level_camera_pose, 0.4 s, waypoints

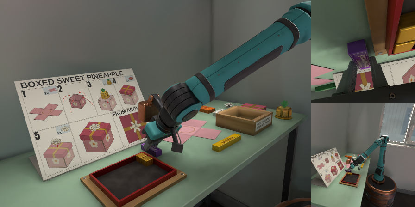R -30 307 655, -41 76 51, -78 0 -62, 25. Camera 335, -1 24 97, 100 5 0
R492577414459576551422500438025

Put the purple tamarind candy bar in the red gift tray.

R488567406459576550422499437023
